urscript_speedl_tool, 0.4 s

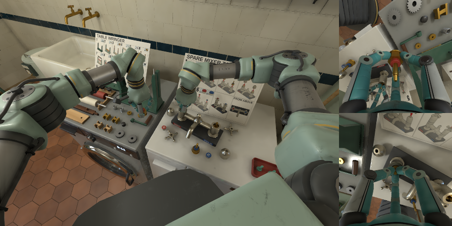R 69 519 491, -4 97 24, 79 18 -58, 4, tips 0 -10 145, 9 5 146, -8 4 146. L -122 480 429, 0 100 0, -93 0 38, 24, tips 0 20 147, 18 -10 146, -18 -10 147. Base. Head -22 49. Camera 1485, 0 75 66, 100 0 0

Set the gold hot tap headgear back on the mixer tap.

speedl(in_tool([-0.001, 0.001, 0.000, 0.02, 0.00, -0.06]), a=5) # right
rq_move(243) # right
set_thumb([0.000, -0.031, 0.014]) # right
set_index([0.044, 0.026, 0.025]) # right
set_middle([-0.039, 0.022, 0.023]) # right
speedl(in_tool([0.000, 0.000, 0.000, 0.00, 0.00, 0.00]), a=5) # left
rq_move(238) # left
set_thumb([0.000, 0.000, 0.000]) # left
set_index([0.002, -0.001, 0.002]) # left
set_middle([0.000, 0.000, 0.000]) # left
set_base([0.000, 0.000, 0.000])
set_head([0.00, 0.00])
